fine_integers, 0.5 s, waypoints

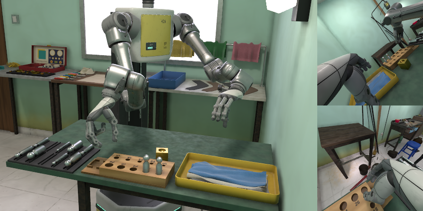R 543 -611 897, 49 3 -87, -39 -89 -24, 36, tips 14 25 134, 25 77 136, 7 77 135, -11 43 71. L 716 -213 928, 13 -48 -87, -24 84 -49, 93, tips 10 4 133, 25 -106 136, 6 -106 136, -11 -107 132. Base. Camera 1356 -1152 1303, -69 66 -28, 69 73 2
54304,-61067,89747,-28285,6782,-7270,3588,1436,2488,13392,2514,7697,13577,706,7694,13539,-1064,4325,7137,71596,-21269,92759,-4117,29438,-7798,9347,974,376,13347,2537,-10602,13584,631,-10581,13562,-1146,-10661,13173,0,0,0

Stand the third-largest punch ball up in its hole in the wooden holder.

49120,-64145,89369,-27070,12172,386,3525,1457,2517,13394,2514,7702,13575,705,7700,13536,-1068,4401,7096,71594,-21258,92754,-4116,29443,-7800,9389,961,399,13341,2532,-10599,13585,627,-10595,13562,-1143,-10676,13171,2,-6,2
